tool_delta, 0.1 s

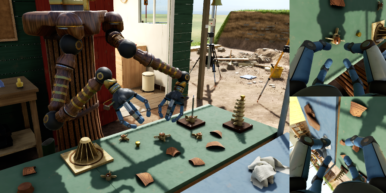R -20 504 1117, 64 71 -30, 8 33 94, 64, tips 0 -42 178, 43 0 179, 0 42 178, -42 0 179. L 146 648 1467, -38 81 -44, -19 -53 -82, 58, tips 0 39 179, 39 0 178, 0 -39 179, -39 0 179. Base. Camera 769, 0 33 95, 100 0 0

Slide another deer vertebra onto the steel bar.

R525462480513505513501t500500500i500500500m501500500r500500500 L505520533511493492500t500500500i500500500m500500500r500500500 B500500500
